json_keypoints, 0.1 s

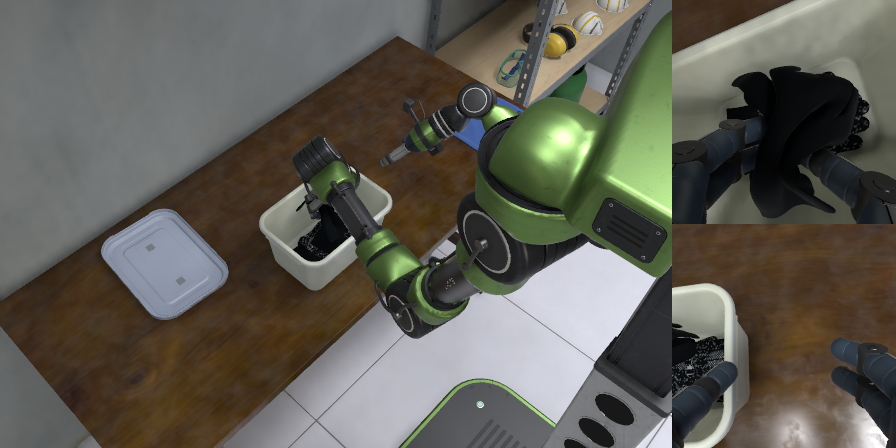R 547 -150 200, 57 4 -82, -1 -100 -5, 69, tips 0 -44 146, 12 42 147, -12 43 146. L 580 49 144, 29 2 -96, -41 -90 -15, 13, tips 0 12 143, 12 -18 148, -12 -19 146. Camera -101 737 1303, 43 -45 -78, -72 -69 1
{"right": {"points": [478.6, -154.8, 298.5, 547.5, -105.8, 202.3, 546.6, -195.0, 197.7], "thumb": [0.0, -43.9, 145.6], "index": [11.5, 42.4, 146.6], "middle": [-11.5, 42.8, 146.3]}, "left": {"points": [544.8, 46.2, 259.2, 572.7, 33.9, 142.0, 586.5, 63.8, 146.8], "thumb": [0.0, 12.0, 143.5], "index": [11.5, -17.8, 147.5], "middle": [-11.5, -19.1, 145.9]}}

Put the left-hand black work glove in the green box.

{"right": {"points": [478.8, -154.9, 298.3, 547.7, -105.7, 202.1, 546.8, -195.3, 197.6], "thumb": [0.0, -43.4, 145.6], "index": [11.5, 42.7, 146.5]}, "left": {"points": [544.3, 47.2, 209.4, 575.4, 40.5, 93.2, 583.6, 58.6, 96.1], "thumb": [0.0, -3.8, 136.0], "index": [11.5, 2.3, 139.8], "middle": [-11.5, -5.7, 141.1]}}
